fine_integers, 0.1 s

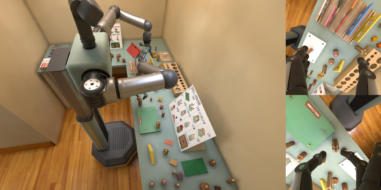R 320 58 141, -1 -1 -100, -80 60 0, 37, tips 0 -28 145, 23 103 129, 0 27 147, -23 103 129. L 433 448 231, 0 0 -100, 87 49 0, 126, tips 0 76 145, 23 -74 147, 0 -74 147, -23 -74 147. Base. Camera 209 -639 1035, 11 62 -78, 99 -16 2
31950,5754,14075,13976,-27964,101,3704,0,-2815,14492,2303,10264,12919,0,2659,14659,-2303,10263,12919,43268,44819,23139,15893,27051,0,12610,0,7567,14490,2303,-7404,14656,0,-7404,14656,-2303,-7404,14656,0,0,0

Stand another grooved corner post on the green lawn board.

31645,6582,13206,14280,-27826,6,3780,0,-2808,14500,2303,10268,12943,0,2630,14585,-2303,10268,12943,43297,44785,23173,15888,27045,20,12610,0,7576,14485,2303,-7410,14652,0,-7410,14652,-2303,-7410,14652,11,5,1
